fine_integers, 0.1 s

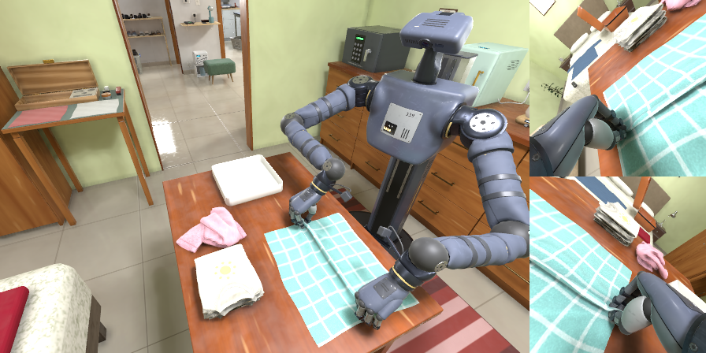R 569 -10 14, 1 1 -100, 97 -24 1, 0, tips 16 32 123, 21 46 124, 4 45 124, -12 47 122, -28 49 109. L 643 300 15, 1 0 -100, -97 24 -1, 0, tips 15 -38 125, 22 -49 125, 4 -48 126, -12 -46 122, -28 -49 110. Base. Camera 1032 408 679, -47 -65 -60, -80 59 0
56919,-954,1353,-24754,-19320,-206,0,1603,3223,12299,2100,4563,12402,391,4480,12391,-1245,4714,12205,-2759,4915,10869,64306,29962,1527,-19305,24704,-53,0,1490,-3822,12497,2176,-4898,12525,407,-4850,12555,-1236,-4645,12192,-2794,-4884,10961,0,0,0

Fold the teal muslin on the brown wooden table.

56913,-1058,1253,-24767,-19318,-62,0,1884,6421,10881,1821,2771,11409,515,3710,11970,-1242,4786,12198,-2756,4920,10869,64297,30069,1521,-19345,24747,27,0,2000,-7673,10448,1878,-2823,11434,511,-3694,11897,-1235,-4638,12192,-2788,-4879,10961,1,0,3
